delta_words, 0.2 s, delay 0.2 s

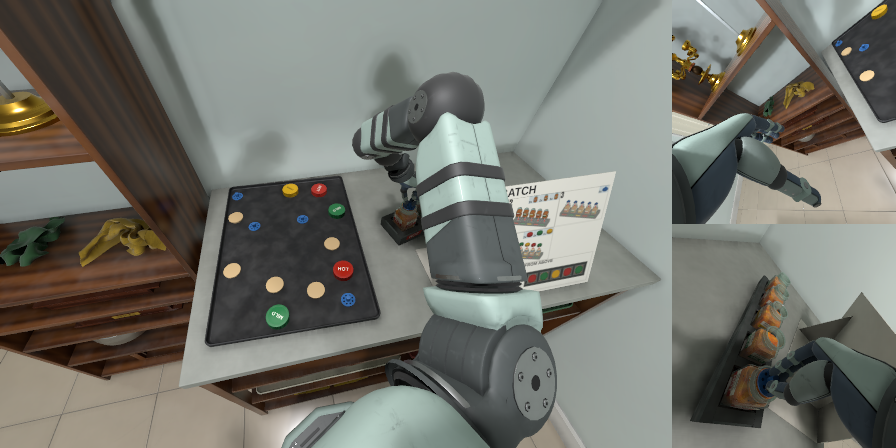R 215 512 538, 0 100 -1, 100 0 7, 5, tips 13 28 104, 20 45 106, 5 46 105, -9 35 50. L -382 319 33, 0 100 0, 62 0 -78, 81, tips 13 10 103, 18 -89 104, 3 -89 105, -11 -90 102. Base. Head -39 49. Camera 640, 0 75 66, 100 0 0

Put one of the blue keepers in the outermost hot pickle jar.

R down 15 tipaway 0 close 5t500506498i499496499m500498499r500500501 L right 0 B500500500 E500500
